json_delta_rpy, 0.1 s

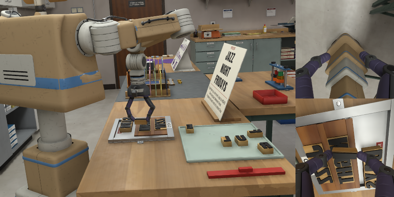R 272 -223 71, 0 -1 -100, -32 95 -1, 45, tips 0 -31 146, 0 31 146. L 299 299 118, 0 1 -100, 71 -70 0, 56, tips 0 37 146, 0 -36 147. Base. Camera -758 -905 467, 82 51 -25, 52 -86 -6

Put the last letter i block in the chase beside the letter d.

{"right": {"position": {"x": -7.2, "y": 17.3, "z": -2.3}, "rotation": {"roll": 0.0, "pitch": 0.1, "yaw": 2.8}, "grip": 0.24}}
